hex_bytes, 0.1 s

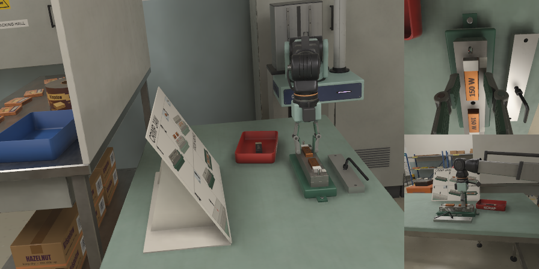R 249 487 1183, 0 100 0, 100 0 -2, 36. Base. Camera 557, -3 34 94, 100 9 0

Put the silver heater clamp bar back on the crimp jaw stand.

8008007ED800800800A12800800800
